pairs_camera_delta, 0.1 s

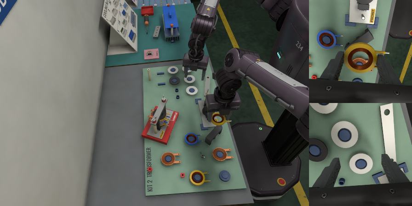R 198 -133 1081, 9 61 79, 94 20 -26, 73. L 247 56 845, 9 61 79, 100 -9 -4, 57. Base. Camera 1659, -9 -61 -79

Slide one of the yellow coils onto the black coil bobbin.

R: position x=-10 y=-10 z=+40 rotation rx=+0.7 ry=+3.3 rz=+5.0 | L: position x=-4 y=-42 z=+28 rotation rx=+0.2 ry=+0.0 rz=+0.0 grip=-9 | base forward=+0 left=+0 turn_left=+0.0
